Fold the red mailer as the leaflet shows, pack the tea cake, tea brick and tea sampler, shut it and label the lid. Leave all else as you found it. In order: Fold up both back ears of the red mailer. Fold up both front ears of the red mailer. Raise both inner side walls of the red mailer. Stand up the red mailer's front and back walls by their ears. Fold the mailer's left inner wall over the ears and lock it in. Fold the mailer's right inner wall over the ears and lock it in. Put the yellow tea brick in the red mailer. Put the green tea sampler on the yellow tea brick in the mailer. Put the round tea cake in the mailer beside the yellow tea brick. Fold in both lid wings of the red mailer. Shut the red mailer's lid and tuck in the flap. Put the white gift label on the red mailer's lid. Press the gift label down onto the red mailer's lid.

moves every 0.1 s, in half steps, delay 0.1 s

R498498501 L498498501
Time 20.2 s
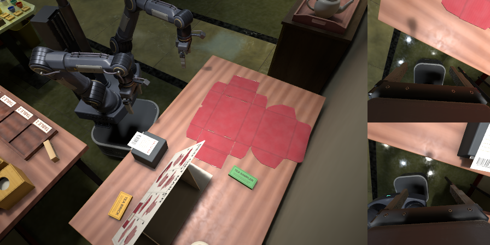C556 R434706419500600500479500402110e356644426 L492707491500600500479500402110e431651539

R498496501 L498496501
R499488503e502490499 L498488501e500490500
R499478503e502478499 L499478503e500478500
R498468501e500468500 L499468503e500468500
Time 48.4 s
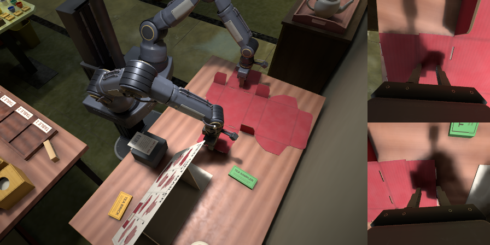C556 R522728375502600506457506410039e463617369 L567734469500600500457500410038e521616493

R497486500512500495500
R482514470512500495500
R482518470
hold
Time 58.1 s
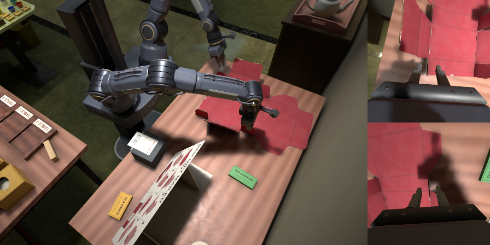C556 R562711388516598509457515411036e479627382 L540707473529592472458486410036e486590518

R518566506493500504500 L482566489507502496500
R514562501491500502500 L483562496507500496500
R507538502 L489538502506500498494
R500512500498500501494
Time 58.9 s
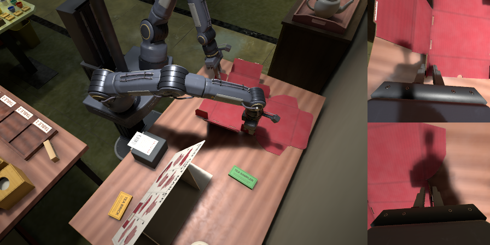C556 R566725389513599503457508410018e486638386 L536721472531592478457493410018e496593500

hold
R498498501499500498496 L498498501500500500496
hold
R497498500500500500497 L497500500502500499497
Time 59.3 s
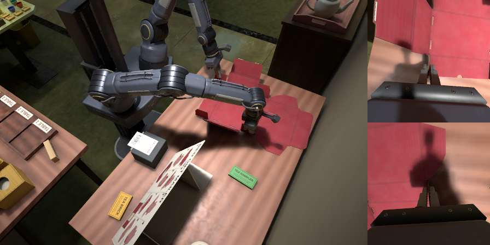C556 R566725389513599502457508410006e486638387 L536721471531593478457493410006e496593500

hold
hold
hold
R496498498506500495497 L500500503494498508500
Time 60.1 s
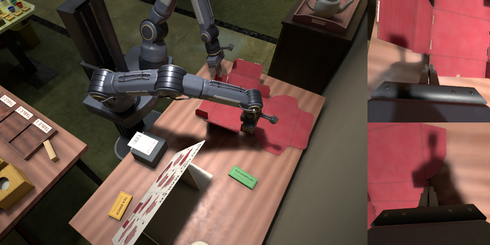C556 R566725389516599503457510410002e484635385 L537721472525594476458489410002e498595508

R495492510469502498500 L504494483535504507500
R492486512461504486500e495460565 L513492481541506523500
R486482515460504471500e480438575 L520490480538504536500
R479480515466502458500 L526492481526504536500
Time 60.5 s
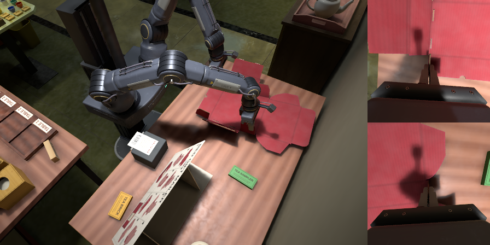C556 R566723391519596479455489411002e485630398 L538719468517599503455510411003e497595493

R472480516475498453500 L533496480511504528500
R464488520485498461500 L539500477499504514500
R460494524493500474500 L544506475491504505500
R459502530501500486500 L549514471484500500504
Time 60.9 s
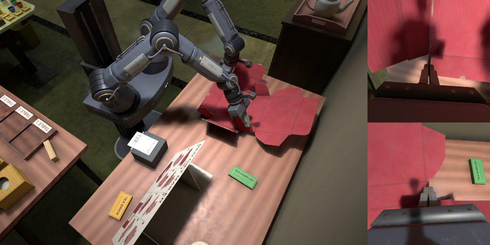C556 R561719392546578458448486416002e478618422 L544718465494598517449512415003e507603489

R462510533509500495500 L549524471483496499500
R463520534513496500504 L544532475486492499500
R464528531514494501500 L536536480487490498500
R464536531513492502500 L527538485490488498500
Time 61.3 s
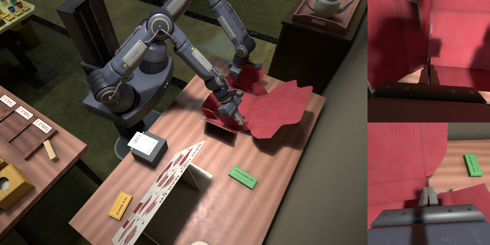C556 R554719395552574457444491418003e474617437 L554721461491599510448504415004e514609489

R467542529511490501500 L522536489493488498500
R473546526510488502500 L512530492496490498500
R479546521510488502500 L506524495497492497500
R483544517510488502500 L500516494
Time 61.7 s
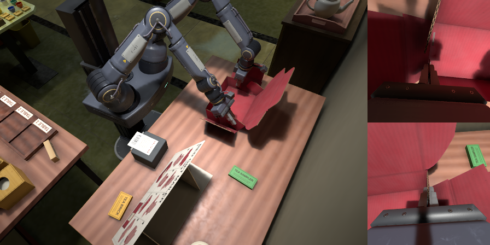C556 R547723398555574462446497416003e471621448 L559726460489599505453500412003e519614489

R488542513 L499512496
R494544511
R498540507504494505500 L497508497
hold
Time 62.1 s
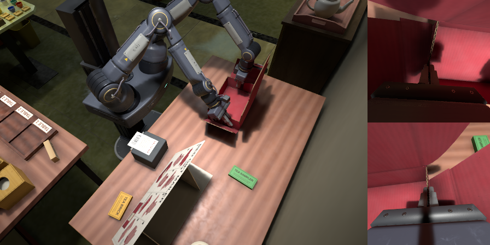C556 R545729400557575466449500414003e471628456 L560728459490599505455500411003e520615488

hold
hold
L499500498500500500500
hold
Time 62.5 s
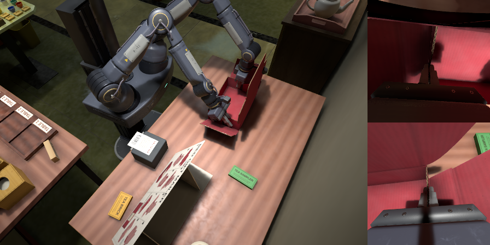C556 R545729400556576468450499413003e472626452 L560728459490599505455500411002e520615488

hold
hold
L499500498500500500500
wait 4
R498522501502498499490 L499498498500500500510
R497520500 L499494498500498500507
R497518500 L499472498499498498500
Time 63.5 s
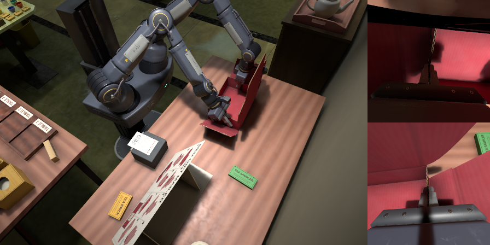C556 R545729400556577468450500413002e472626452 L560728459489599505454500411002e520616488

L496444498497498497500
L496426498
L497426503497500500503
L506420519492500499500
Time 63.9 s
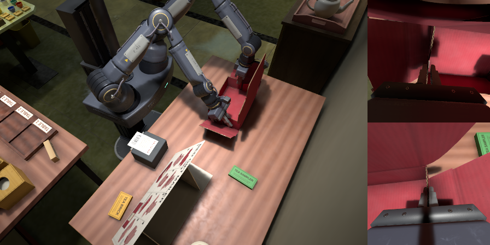C556 R545729400556577468451500413002e472626452 L559718459491600504456500410009e515610491

L513412536482498497500
L522414550476498497500
L526424554475498498500
L540446565475498495500
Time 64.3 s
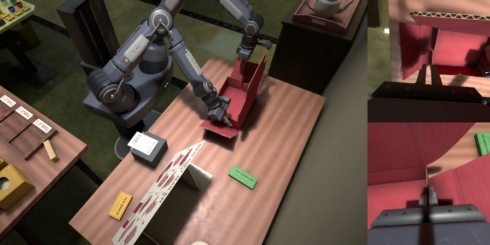C556 R545729400556577468451500413002e472626452 L562701466493599493456490411012e508602503

L550476570475500495500
L556512568476500497500
L548542553476498497500
L532572525475498495500
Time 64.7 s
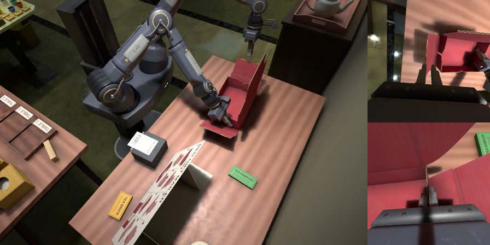C556 R545729400556577468451500413002e472626452 L573695480495596474456475414012e508603515

L513584497476498494500
L488560465484496493500
L470518441491496489518
L466484427501496483500
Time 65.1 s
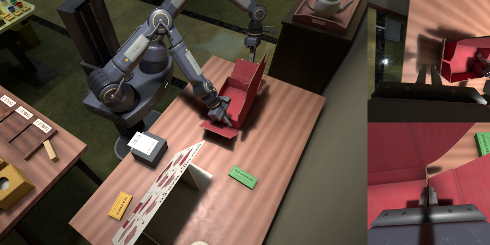C556 R545729400556577468451500413002e472626452 L577709483498591460457463418012e515611521

L469472427507494481536
L474484427509494479500
L480502428508496475540
L485518436509496474533
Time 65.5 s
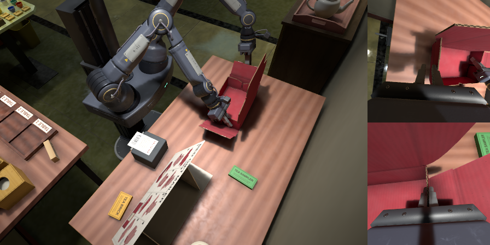C556 R544729400556577468451500413002e473626452 L570705467513591462455471415023e507603516

L488530437513496473500
L496532446513496473500
L498534452512498471500
L503548463511498472500
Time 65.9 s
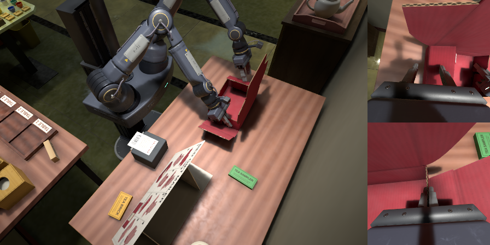C556 R544729400556577468450500413002e472626452 L568710455531590470453487413056e505600502

L508556475509498477500
L512562487504498483500
L516558497501500489480
L520542517500500497500
